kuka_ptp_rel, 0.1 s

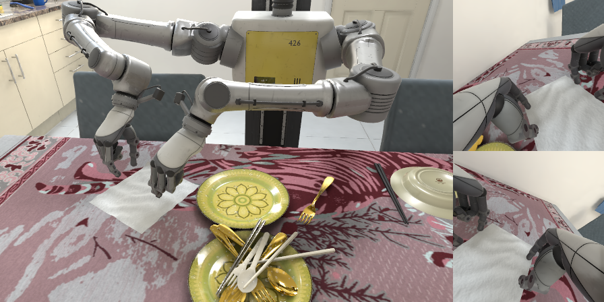R joints 56 99 -56 125 -116 65 -97, 509 -389 803, 5 13 -99, 88 -48 -2, 21, tips 14 25 134, 17 77 135, 7 47 81, -11 44 72. L joints 88 12 -67 74 -117 63 -121, 580 -262 804, -11 -18 -98, -88 48 1, 21, tips 14 -24 134, 17 -77 136, 7 -47 81, -11 -43 71. Torso joints 512. Camera 1153 -59 1264, -84 -10 -53, -11 99 -1

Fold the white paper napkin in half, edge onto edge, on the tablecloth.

R: PTP_REL {A1 -0.47, A2 -0.19, A3 -0.24, A4 -0.27, A5 -0.42, A6 -0.79, A7 -0.37}
R: GRIP(22.0)
R: SET_thumb({thumb_x -0.2, thumb_y -1.5, thumb_z 0.0})
R: SET_index({index_x 0.0, index_y 1.2, index_z 0.0})
L: PTP_REL {A1 -0.24, A2 -0.22, A3 -0.28, A4 -0.13, A5 -0.39, A6 -0.16, A7 0.39}
L: GRIP(22.2)
L: SET_index({index_x 0.5, index_y -2.2, index_z 0.4})
